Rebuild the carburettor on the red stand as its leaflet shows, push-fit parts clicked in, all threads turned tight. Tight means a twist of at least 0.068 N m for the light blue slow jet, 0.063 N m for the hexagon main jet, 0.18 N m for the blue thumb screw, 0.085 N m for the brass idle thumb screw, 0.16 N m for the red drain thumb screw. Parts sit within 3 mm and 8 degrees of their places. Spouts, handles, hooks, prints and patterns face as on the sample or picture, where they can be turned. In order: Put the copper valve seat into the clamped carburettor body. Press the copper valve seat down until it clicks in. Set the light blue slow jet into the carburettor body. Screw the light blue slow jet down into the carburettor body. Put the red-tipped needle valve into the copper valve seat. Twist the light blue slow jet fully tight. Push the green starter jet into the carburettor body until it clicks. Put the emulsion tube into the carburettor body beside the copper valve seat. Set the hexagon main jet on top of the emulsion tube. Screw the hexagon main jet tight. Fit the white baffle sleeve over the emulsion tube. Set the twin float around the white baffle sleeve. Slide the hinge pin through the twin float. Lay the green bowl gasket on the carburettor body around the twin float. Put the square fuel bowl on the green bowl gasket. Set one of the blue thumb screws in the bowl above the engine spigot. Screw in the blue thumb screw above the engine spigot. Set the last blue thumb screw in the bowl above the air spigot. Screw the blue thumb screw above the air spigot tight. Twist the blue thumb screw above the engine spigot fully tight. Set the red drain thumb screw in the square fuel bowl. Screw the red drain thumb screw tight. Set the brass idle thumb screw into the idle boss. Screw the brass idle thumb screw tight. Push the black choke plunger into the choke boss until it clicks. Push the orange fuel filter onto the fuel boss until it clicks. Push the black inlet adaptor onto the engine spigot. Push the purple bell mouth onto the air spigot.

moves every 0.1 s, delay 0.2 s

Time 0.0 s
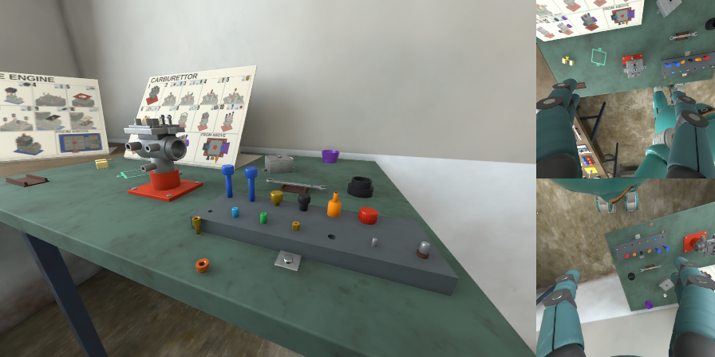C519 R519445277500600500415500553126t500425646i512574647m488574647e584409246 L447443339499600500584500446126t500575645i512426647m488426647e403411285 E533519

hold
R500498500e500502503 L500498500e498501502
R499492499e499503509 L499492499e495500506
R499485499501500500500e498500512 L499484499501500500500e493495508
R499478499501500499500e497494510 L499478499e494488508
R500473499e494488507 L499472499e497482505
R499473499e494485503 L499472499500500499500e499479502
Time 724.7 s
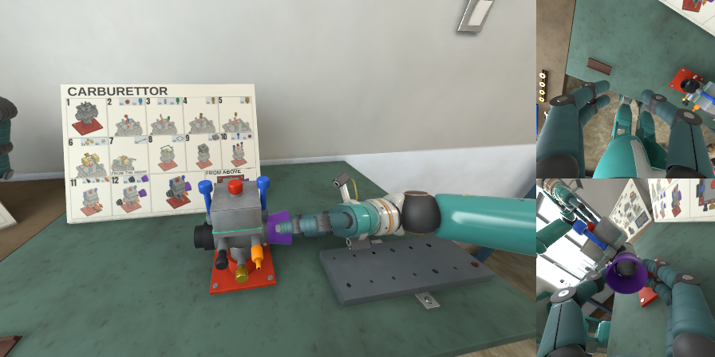C529 R507551302401500485489571570039t500472645i512528646m488527647e611522259 L433518283500600500588500548044t500531646i512470647m488470647e375472237 E491529

R496500499
R496500499
R500500500
hold
hold
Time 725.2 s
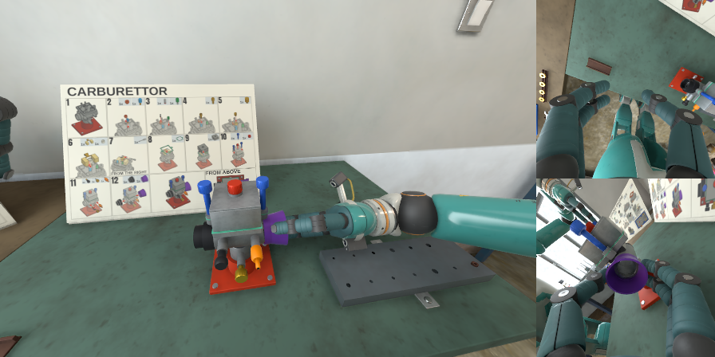C529 R505551302401500485489571570039t500472645i512528646m488527647e610523259 L433518283500600500588500548044t500531646i512470647m488470647e375472237 E491529

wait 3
R499500499t500525491i500480494m500480494
R497500499t500531487i500475491m500475491
R496500499t500532487i500474491m500474491
R496500499t500532486
R495500499
R494500499
R493500498
R492500498
hold
hold
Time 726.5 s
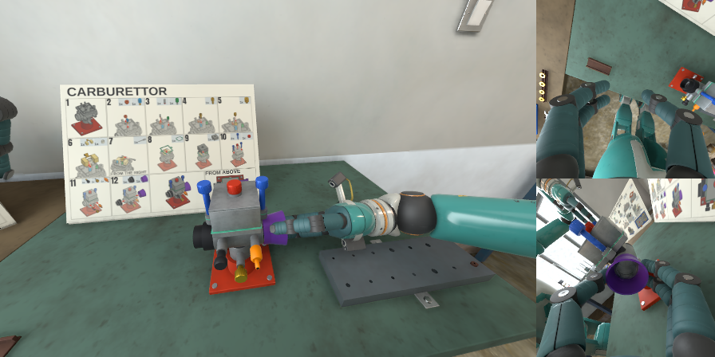C529 R505551302401500485490571570037t500473645i512527646m488527646e610523259 L433518283500600500588500548044t500531646i512470647m488470647e375472237 E491529

R491500498
R490500498
hold
R489499497
R488499497
R487500497
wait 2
R486499497
hold
R485500497
R484500496
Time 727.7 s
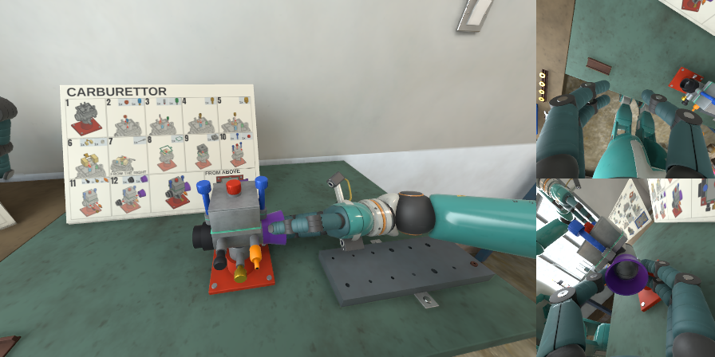C529 R502549301401500487491571570037t500472644i512527646m488526646e606521257 L430516282500600500588500547044t500531646i512470647m488470647e371470238 E491529

hold
R483500496
hold
hold
R498500500500500500500
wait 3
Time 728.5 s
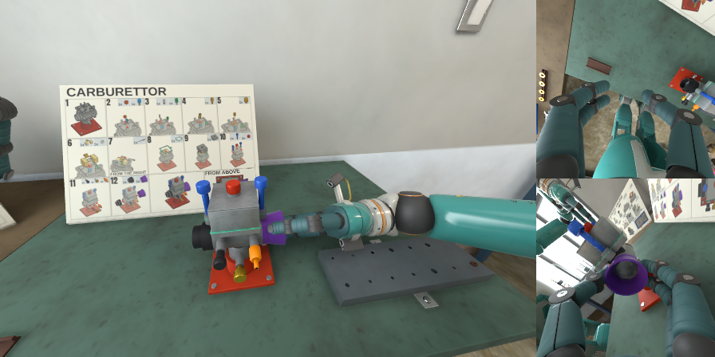C529 R502549301401500487491571570038t500472644i512527646m488526646e606521256 L430516282500600500588500547044t500531646i512470647m488470647e371470238 E491529

R500500500
hold
hold
hold
Rt500531488i500476492m500475492
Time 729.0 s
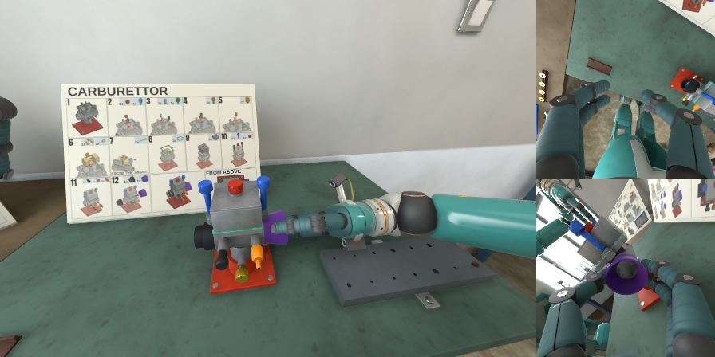C529 R505551302401500485490571570038t500472644i512527646m488527646e610523259 L433518283500600500588500548044t500531646i512470647m488470647e375472237 E491529

Rt500516496i500488497m500488497
Rt500499500i500500501m500500501
Rt500499500i500502500m500502500
Rt500498500i500503500m500503500
Rt500497500i500503500m500503500
Rt500491500i500509500m500510500
Rt500489501i500510500m500511500
Rt500492501m500509500
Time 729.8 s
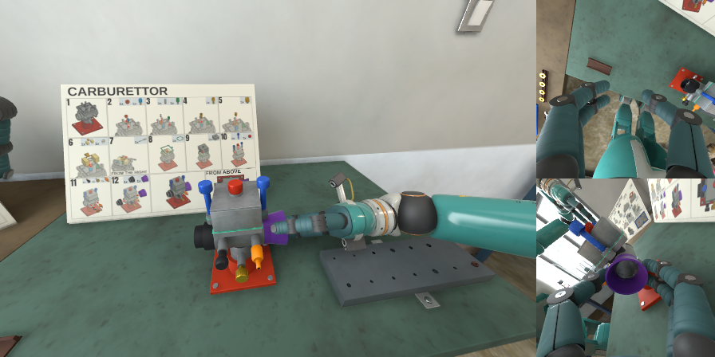C529 R505551302401500485490571570045t500468645i512531646m488530647e610523259 L433518283500600500588500548044t500531646i512470647m488470647e375472237 E491529

hold
hold
R498500500
R495500498500499500500
R501500499
R514499501
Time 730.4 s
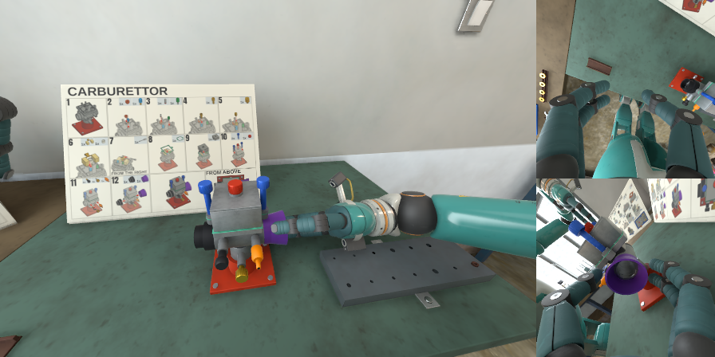C529 R505551302401500485490571570064t500459646i512540646m488540647e610523259 L433518283500600500588500548044t500531646i512470647m488470647e375472237 E491529

R517500502
hold
R501500500
hold
R500500500
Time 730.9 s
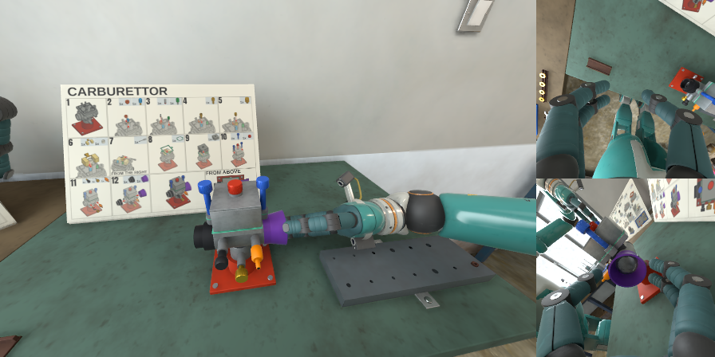C529 R509551302401500485489571570064t500459646i512540646m488540647e611522258 L433518283500600500588500548044t500531646i512470647m488470647e375472237 E491529

hold
R503498500499500497500
R513489500493501486500
R523479500487502474500
R527474500484505468500
R527476499484507468500
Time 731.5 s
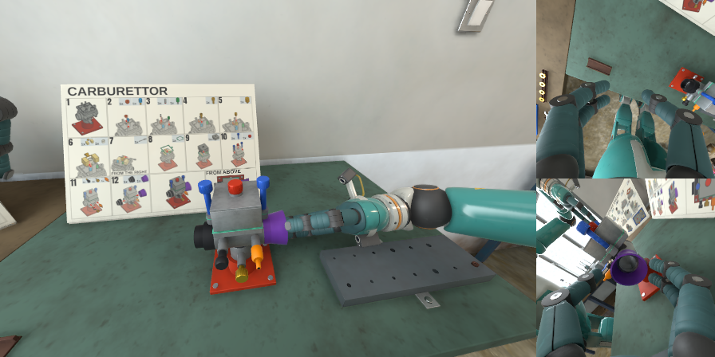C529 R513548302402513485500576565064t500459646i512540646m488540647e620509261 L433518283500600500588500548044t500531646i512470647m488470647e375472237 E491529

R527476500485509469500e514418513
R526475500485511469500
R526475499487514469500
R526475499488515469500
R525475500490517469500
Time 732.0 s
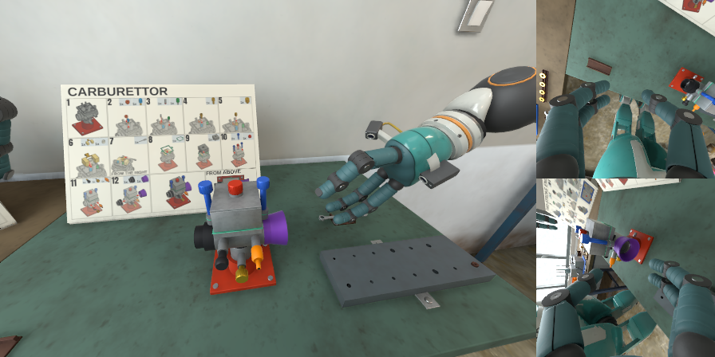C529 R526538302420559487550576541064t500459646i512540646m488540647e628474266 L433518283500600500588500548044t500531646i512470647m488470647e375472237 E491529

R524477500492518469500
R524477499494519469500
R524477499496520470500
R521480500499519473500
R517484500500516478500
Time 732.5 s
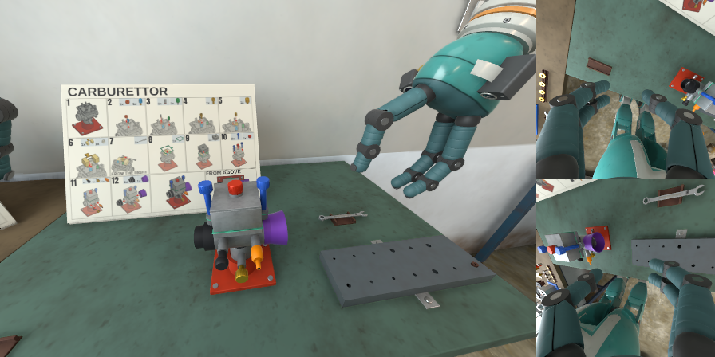C529 R541526302462592494592538508064t500459646i512540646m488540647e625451267 L433518283500600500588500548044t500531646i512470647m488470647e375472237 E491529

R513488500500512484500
R508492499500508489500
R504496499500504494500
hold
hold
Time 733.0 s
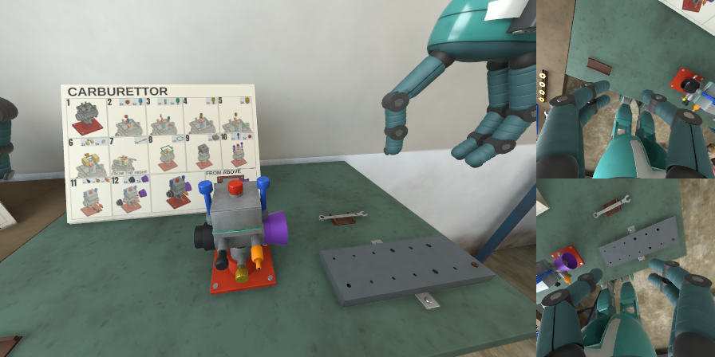C529 R551518302497600500598502481064t500459646i512540646m488540647e619444270 L433518283500600500588500548044t500531646i512470647m488470647e375472237 E491529

hold
hold
hold
R499501500
hold
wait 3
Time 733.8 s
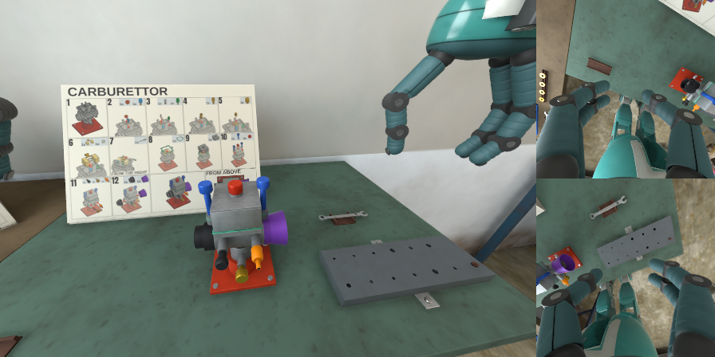C529 R551518302499600500598501481064t500459646i512540646m488540647e619444271 L433518283500600500588500548044t500531646i512470647m488470647e375472237 E491529

hold
hold
hold
hold
hold
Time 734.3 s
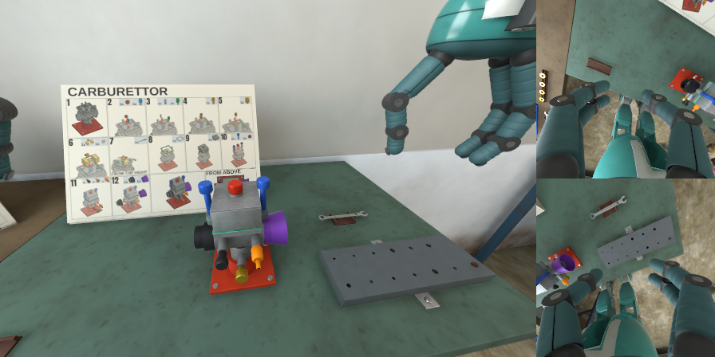C529 R551518302499600500598501481064t500459646i512540646m488540647e619444271 L433518283500600500588500548044t500531646i512470647m488470647e375472237 E491529

hold
hold
hold
hold
hold
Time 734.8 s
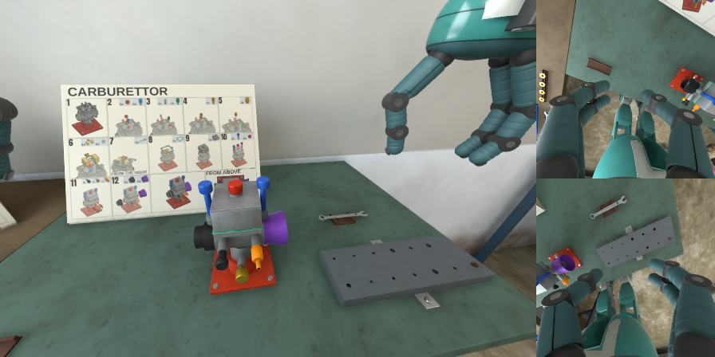C529 R551518302499600500598501481064t500459646i512540646m488540647e619444271 L433518283500600500588500548044t500531646i512470647m488470647e375472237 E491529

done
